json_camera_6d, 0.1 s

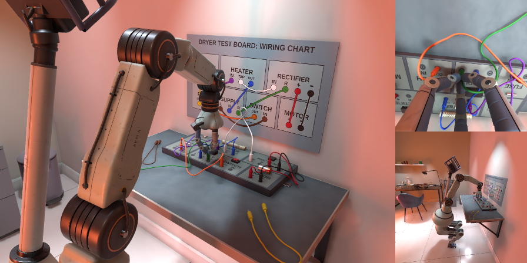R 40 65 1026, -1 93 36, -43 -33 84, 4, tips 0 -10 146, 8 5 146, -10 5 146. Base. Camera 505, 1 -93 -36
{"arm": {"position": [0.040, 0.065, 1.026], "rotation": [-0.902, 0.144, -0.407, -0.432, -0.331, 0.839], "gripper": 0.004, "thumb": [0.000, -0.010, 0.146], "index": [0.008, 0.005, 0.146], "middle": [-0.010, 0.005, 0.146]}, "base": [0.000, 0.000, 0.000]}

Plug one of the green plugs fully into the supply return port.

{"arm": {"position": [0.040, 0.071, 1.029], "rotation": [-0.902, 0.144, -0.407, -0.432, -0.331, 0.839], "gripper": 0.001, "thumb": [0.000, -0.010, 0.146], "index": [0.009, 0.005, 0.147], "middle": [-0.008, 0.005, 0.147]}, "base": [0.000, 0.000, 0.000]}
